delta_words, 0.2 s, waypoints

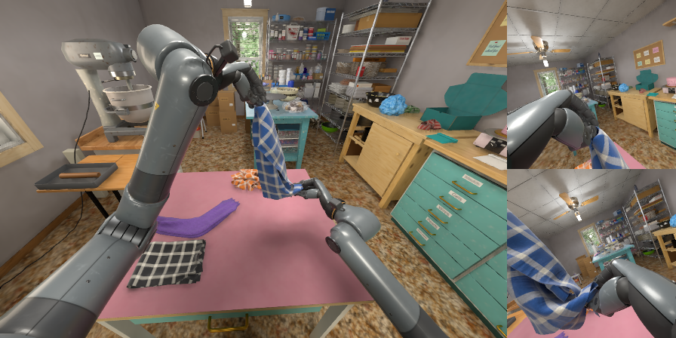R 142 398 452, -83 38 42, 33 -27 90, 0, tips 15 41 124, 24 51 125, 6 53 125, -13 47 121. L 15 103 448, 57 77 27, -18 45 -88, 0, tips 16 -47 120, 24 -57 124, 6 -58 123, -13 -55 121. Base. Head 0 34. Camera 729, 0 57 82, 100 0 0

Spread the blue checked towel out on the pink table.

R right 18 up 31 near 2 tipaway 2 ccw 2 tipright 6t507535481i498478489m500488493r500501500 L left 29 down 15 near 2 tipnear 1 ccw 1 tipright 2 open 1t506478488i499516494m500507497r500500500 E500501
